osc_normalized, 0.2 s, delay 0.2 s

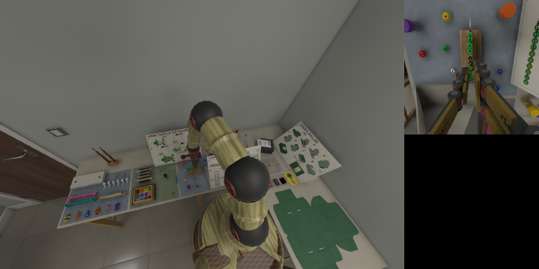R 501 63 118, -1 0 -100, 100 -8 -1, 8. Base. Camera 51 167 1110, 58 -21 -79, -33 -94 0

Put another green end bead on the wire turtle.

[-0.001, 0.002, -0.045, 0.000, 0.000, 0.000, 0.90, 0.000, 0.000, 0.000]
